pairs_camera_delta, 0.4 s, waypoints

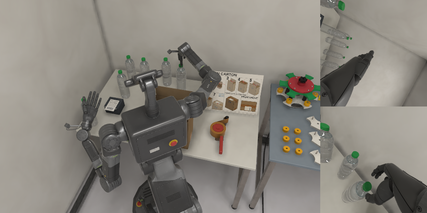R 157 -338 1938, 7 64 76, -5 -76 65, 55, tips 15 12 124, 24 82 125, 6 82 125, -10 40 66, -22 39 60. L -396 -51 1476, 34 -83 -45, 8 51 -86, 28, tips 56 -104 74, 26 -141 101, 4 -154 102, -18 -145 97, -40 -123 85. Base. Camera 2228, -7 -68 -73

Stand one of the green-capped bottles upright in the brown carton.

R: position x=+4 y=+29 z=+31 rotation rx=+0.0 ry=+0.0 rz=+0.0 grip=+1 thumb thumb_x=+0 thumb_y=-1 thumb_z=+0 index index_x=+0 index_y=+0 index_z=+0 middle middle_x=+0 middle_y=+0 middle_z=+0 ring ring_x=+0 ring_y=+0 ring_z=+0 little little_x=+0 little_y=+0 little_z=+0 | L: position x=+0 y=+0 z=+0 rotation rx=+0.1 ry=+0.0 rz=+0.0 grip=-1 thumb thumb_x=-1 thumb_y=+0 thumb_z=+0 index index_x=+1 index_y=-2 index_z=-3 middle middle_x=+0 middle_y=+0 middle_z=+0 ring ring_x=+0 ring_y=+0 ring_z=+0 little little_x=+1 little_y=+0 little_z=+0
